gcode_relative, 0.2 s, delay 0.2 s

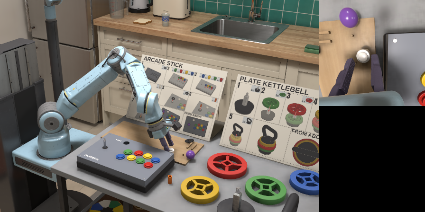R 642 16 53, 41 6 -91, 15 -99 0, 35. Camera 1314 -1195 912, -45 77 -44, 86 51 1

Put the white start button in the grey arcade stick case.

G91 G1 X0.4 Y1.1 Z-0.7 A0.0 B0.0 C0.0 S31.5
